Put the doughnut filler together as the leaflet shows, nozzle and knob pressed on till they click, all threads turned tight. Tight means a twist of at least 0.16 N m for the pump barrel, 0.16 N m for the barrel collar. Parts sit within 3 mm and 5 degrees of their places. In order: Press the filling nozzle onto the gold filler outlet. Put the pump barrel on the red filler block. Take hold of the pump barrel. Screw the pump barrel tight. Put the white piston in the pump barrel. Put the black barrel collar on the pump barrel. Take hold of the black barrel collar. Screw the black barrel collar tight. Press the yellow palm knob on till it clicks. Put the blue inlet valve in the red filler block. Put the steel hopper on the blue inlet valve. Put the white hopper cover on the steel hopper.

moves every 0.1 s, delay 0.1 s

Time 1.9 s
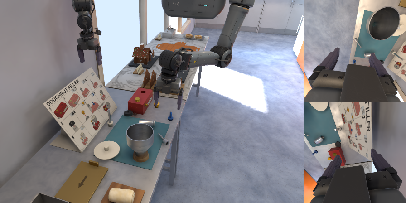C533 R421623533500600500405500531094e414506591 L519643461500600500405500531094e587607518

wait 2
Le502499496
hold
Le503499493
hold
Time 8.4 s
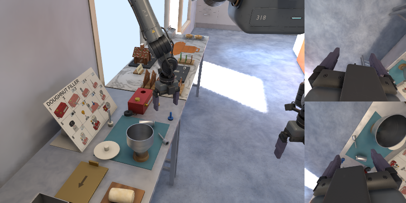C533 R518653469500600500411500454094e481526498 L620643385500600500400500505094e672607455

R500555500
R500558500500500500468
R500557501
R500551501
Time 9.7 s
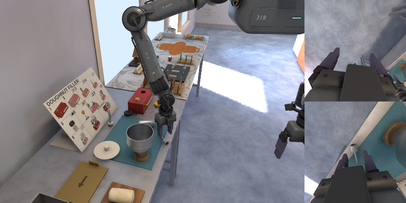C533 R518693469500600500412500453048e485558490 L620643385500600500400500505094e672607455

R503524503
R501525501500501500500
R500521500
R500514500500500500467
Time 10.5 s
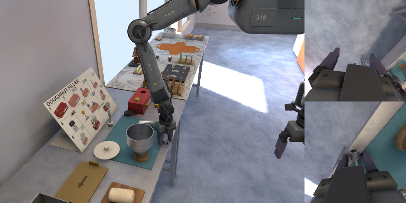C533 R519706470500600500411500454034e490568488 L620643385500600500400500505094e672607455

hold
hold
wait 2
R500492500
R500483502500498500500
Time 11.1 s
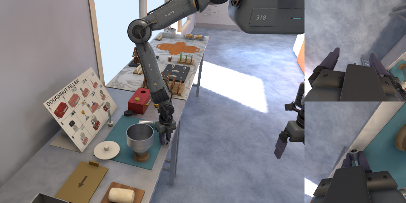C533 R519706470500600500411500454026e489567488 L620643385500600500400500505094e672607455

R496475511500486500500
R494472522500473500500
R493478527500464500500
R494486526500459500500
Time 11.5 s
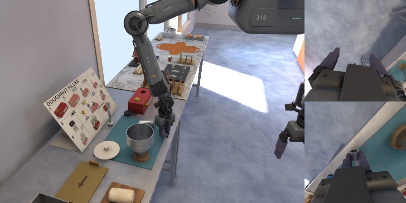C533 R517695477500600500428500431026e485556492 L620643385500600500400500505094e672607455

R495491523500456500500
R495493523500455500500
R495495523500456500500
R495496523500456500500
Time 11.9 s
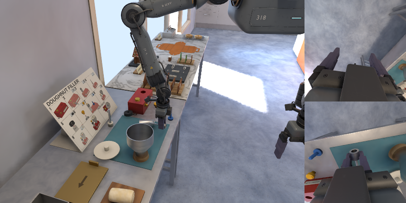C533 R515691487500600500486500401026e483551494 L620643385500600500400500505094e672607455

R494496523500455500500
R494496523500455500500
R494497524500456500500
R494497523500456500500
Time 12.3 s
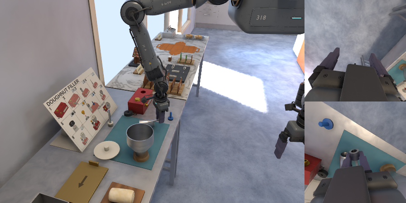C533 R512689498500600500551500414026e483549496 L620643385500600500400500505094e672607455

R494497524500455500500
R495498523500455500500
R495498523500456500500e500501498
R494499524500456500500e500501499
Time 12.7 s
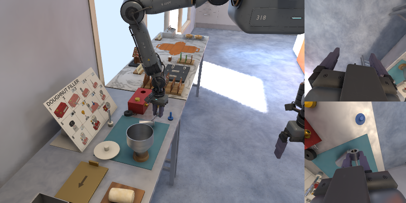C533 R510688508500600500594500465026e482548497 L620643385500600500400500505094e672607455

R494499522500455499500
R495499525501455500500
R494500523500456500500
R494501524500456500500
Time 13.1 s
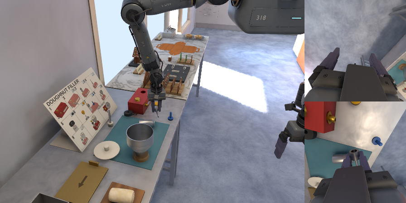C533 R508688518500600501595500531026e483549498 L620643385500600500400500505094e672607455

R494502524500455500500
R495504525500456500500
R493509530500459500500
R493514531500465499500
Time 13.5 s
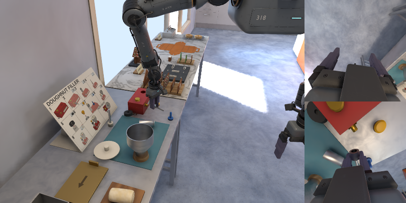C533 R505690529500600500555500583026e484555500 L620643385500600500400500505094e672607455

R495517523500479500500
R497516511500492500500
R499510503500498500500
hold
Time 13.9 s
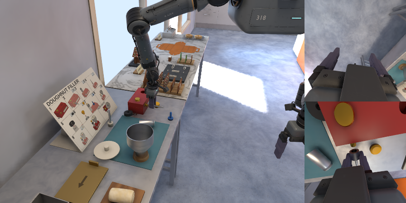C533 R503696538500600500531500595026e487562501 L620643385500600500400500505094e672607455

hold
R500500500
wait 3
R496499501500499500500
R492499502
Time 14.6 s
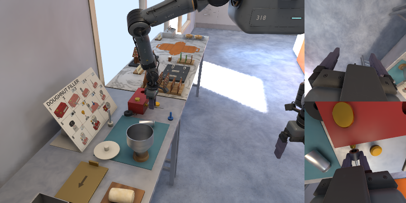C533 R503697538500600500531500595026e487563501 L620643385500600500400500505094e672607455

R490500503
R490500503
R490499503
R489498503500500501500
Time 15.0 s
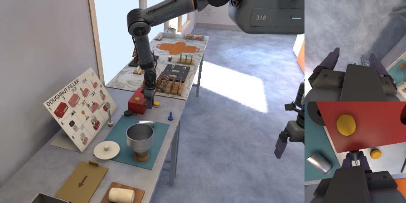C533 R499697539501600500530500595026e487562502 L620643385500600500400500505094e672607455

R486498503
R484497504501499503500
R481497505
R480496505
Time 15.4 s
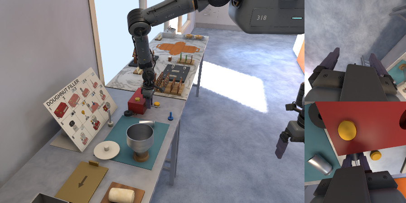C533 R497697540501600500530499595026e487562502 L621643384500600500400500505094e672607455

R481496504
hold
R481496504501499505500
hold
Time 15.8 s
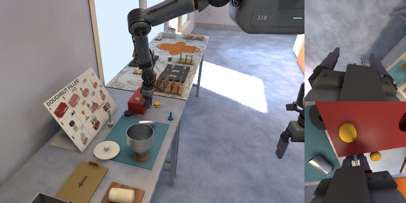C533 R497697540502600500530499595026e487562502 L621643384500600500400500505094e672607455

hold
R487497503501499503500
R493498502500499502500
R499499500500500501500
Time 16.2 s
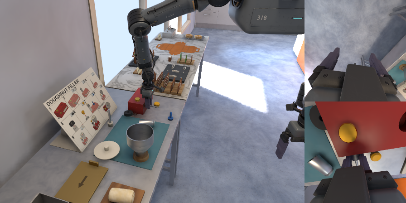C533 R497697540501600500530500595026e487562502 L621643385500600500400500505094e672607455

R503500499500500500500e501503496
R504500499500500499500
R505500498
hold
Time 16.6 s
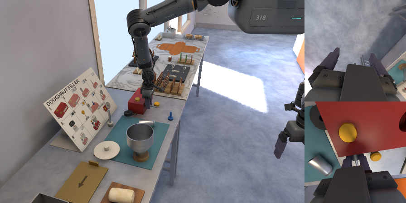C533 R497697540501600500530499595026e488563501 L620643385500600500400500505094e672607455

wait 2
R502500499
R500501500500500499514
R499501500
hold
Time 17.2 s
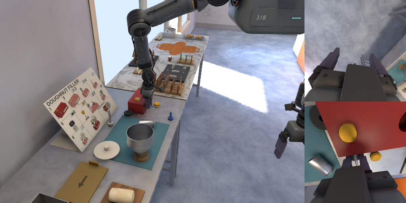C533 R497697540502600500530499595026e488563501 L620643385500600500400500505094e672607455

hold
R500500500
hold
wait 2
R500491500
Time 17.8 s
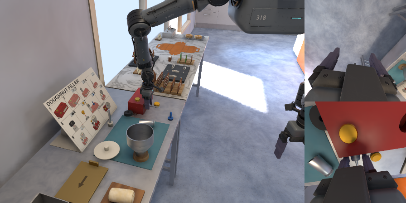C533 R497697540502600500530499595040e488563501 L620643385500600500400500505094e672607455

R500482499500501500500
R501473494499507498500
R504469488498515496522
R506477482497528494500
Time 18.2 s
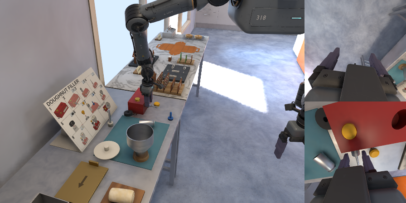C533 R497688538504600499537499593040e484552501 L620643385500600500400500505094e672607455

R508489479495538493500
R508497478493542493500
R507499479491543493500
R506499479490544494500
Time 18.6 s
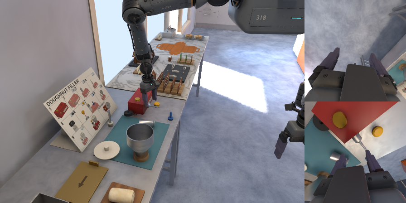C533 R500683529510599486581500558062e484551502 L620643385500600500400500505094e672607455

R504500479490544496500
R503500479490543499500
R503500479489543501500
R502501480489543502500e507519505
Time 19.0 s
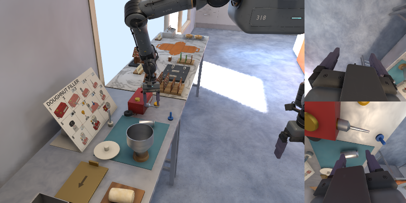C533 R502683519498595468600500495062e486557505 L620643385500600500400500505094e672607455

R501501482490543503500e508520503
R500501482490543505500
R500502483492543507500
R501503485493543508500
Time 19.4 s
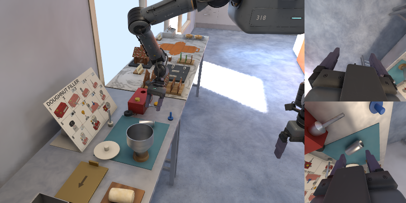C533 R502684510465587466570500429062e489565507 L620643385500600500400500505094e672607455

R501503486494543509500
R502506486496541509500
R503509485498536509500
R503511487499523506500
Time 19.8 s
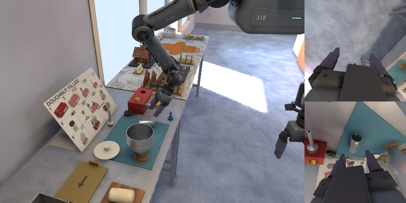C533 R503686504439579490516500401062e493572506 L620643385500600500400500505094e672607455

R502512491500511503500
R500508496
hold
R500501500
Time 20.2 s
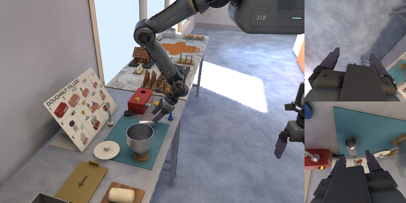C533 R504690501436577496506500400062e494574507 L620643385500600500400500505094e672607455

hold
hold
hold
R499503505500501500500
R498507510500503501500
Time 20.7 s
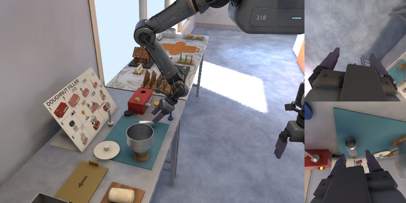C533 R504690502437577496506500400062e495574507 L620643385500600500400500505094e672607455

R495516508500503501500
R492523504500503500500
R492521501500502500500
R493516501
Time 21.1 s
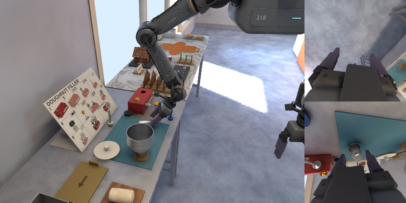C533 R501699505436576499502500400062e498578511 L620643385500600500400500505094e672607455

R496512500
R497509500500500500467
R499505500
R500502500
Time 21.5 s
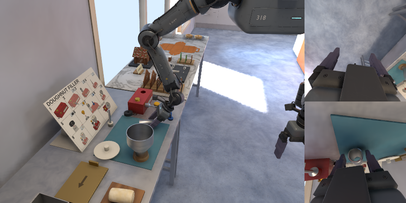C533 R500703505436577499502500400056e500580511 L620643385500600500400500505094e672607455

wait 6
R499500500
hold
R498500501
hold
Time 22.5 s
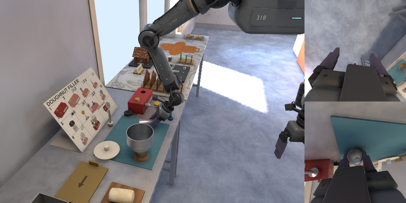C533 R499703505436577499502500400041e500580512 L620643385500600500400500505094e672607455

hold
hold
R500491500
R499481501500498498500
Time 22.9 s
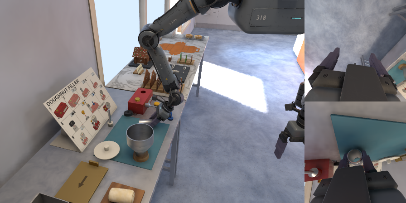C533 R499703505436577499502500400041e499579511 L620643385500600500400500505094e672607455

R496473505501488489500
R495467511503477480500
R494468515507470475500
R495473518510467472500
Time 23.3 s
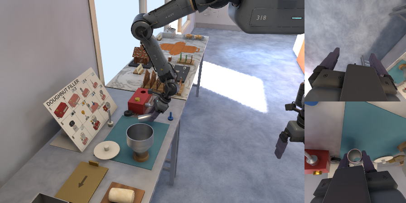C533 R498690508455588489526501403041e486558507 L620643385500600500400500505094e672607455

R496477521514466472500
R495477525518466474500
R492477527522466477500
R490477528524466479500
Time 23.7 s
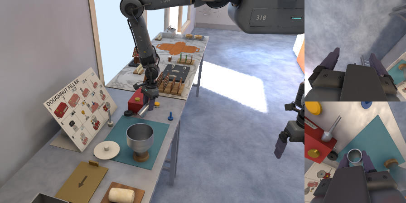C533 R496680517498600499570501429041e481537499 L620643385500600500400500505094e672607455

R488478530527466483500
R486477532529465487500
R483477531530465490500
R480478532531466494500
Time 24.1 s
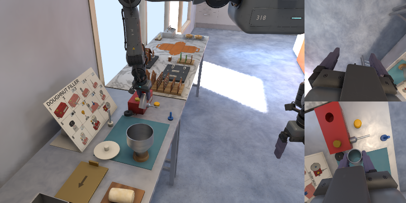C533 R490670531510590542597501474041e480533496 L620643385500600500400500505094e672607455

R477482535529469498500
R475487534525472500500
R482499525517482501500
R491510512507493501500
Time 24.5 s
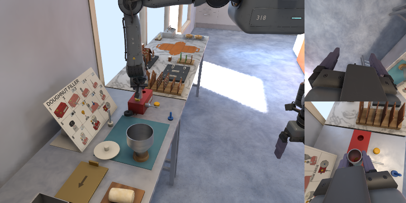C533 R480664545487567573598500518041e482545498 L620643385500600500400500505094e672607455

R497510504502498501500
hold
hold
hold
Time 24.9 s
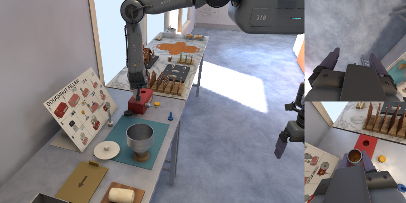C533 R479667547484564575598500521041e483549499 L620643385500600500400500505094e672607455

hold
R501505501502500500500
R502510501503500500500
R502512500
R500510499
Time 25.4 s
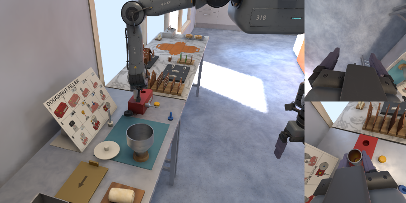C533 R479670547484562577598500521041e484554499 L620643385500600500400500505094e672607455

R500508499500500500500
hold
hold
hold
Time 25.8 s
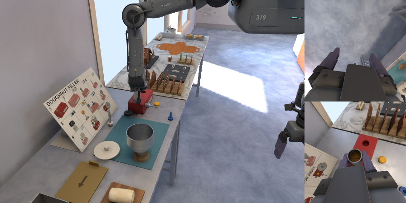C533 R479670547484561578598499521042e484554499 L620643385500600500400500505094e672607455

R500503498
R501498498
R500494498
R499490500
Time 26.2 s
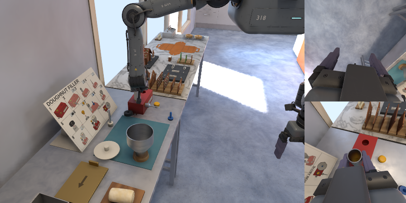C533 R479669547484562577598499521041e484553499 L620643385500600500400500505094e672607455

R499493500
R500497500
hold
hold
R500499500
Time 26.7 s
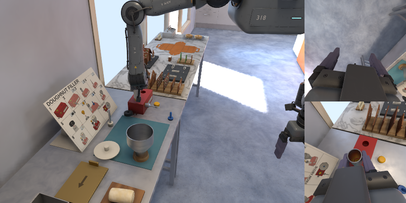C533 R479667547484562577598499521041e483551499 L620643385500600500400500505094e672607455

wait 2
R499504501499500500500
R498509502498500500500
R499511502
R499510500
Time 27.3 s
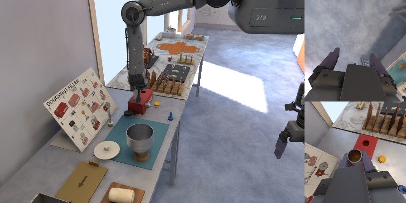C533 R479670547484563576598500521041e484553499 L620643385500600500400500505094e672607455

R500506499
R499502500
hold
hold
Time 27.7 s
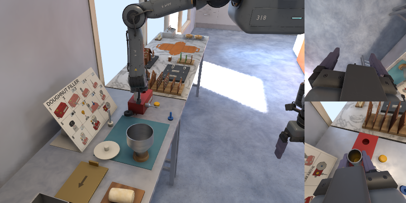C533 R479672547484563576598500521042e484554499 L620643385500600500400500505094e672607455

R500499500500500500500
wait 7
R500499500500500500516
R499500500
R498501501
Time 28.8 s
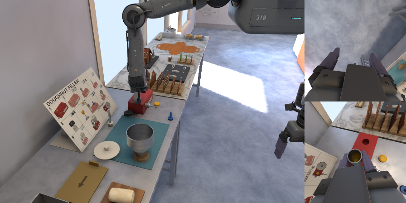C533 R479672547484563576598500521042e484554499 L620643385500600500400500505094e672607455

R497501501
hold
R500501500499500500500
hold
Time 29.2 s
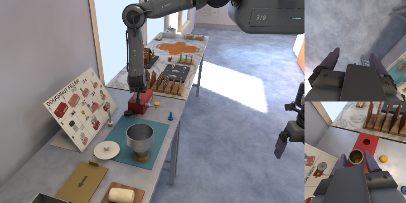C533 R478672547484563576598500521058e484554499 L620643385500600500400500505094e672607455

hold
R500500500
hold
hold
R501500500
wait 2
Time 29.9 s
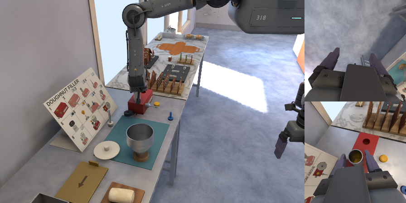C533 R479672547484564575598500521058e484554499 L620643385500600500400500505094e672607455

R500500500500499500500
R500500500496497499500
R500501500490494497500
R499500500483489495500
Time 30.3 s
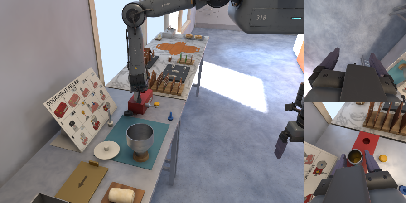C533 R479672547481569570597500526058e483550500 L620643385500600500400500505094e672607455

R500500499477486492500
R500499499475485489500
R500499498475484488500
R501499498475484487500
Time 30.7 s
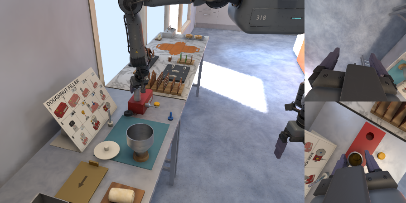C533 R479672547481591537588499547058e481536500 L620643385500600500400500505094e672607455

R501499498476484485500
R500497497478484485500
R501497498483487488500
R501498499489492491480
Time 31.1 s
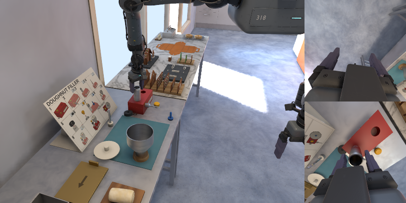C533 R479671546496600505576500565058e481538503 L620643385500600500400500505094e672607455

R501500500
R500501500
hold
hold
